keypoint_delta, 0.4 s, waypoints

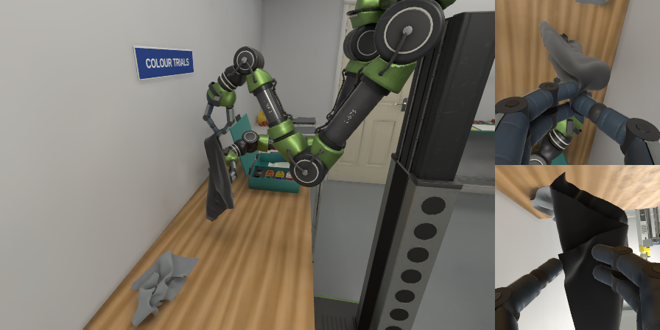R -108 429 885, -21 43 -88, 97 0 -24, 29, tips 0 -24 145, 12 23 147, -12 23 146. L -97 218 813, -15 99 8, -97 -16 17, 0, tips 0 4 142, 12 -7 145, -12 -8 145. Base. Camera 1494, 0 38 92, 100 0 0

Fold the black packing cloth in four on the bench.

R500500500t500500500i500500500m500500500 L500500500t500489494i500511495m500512495 B500500500
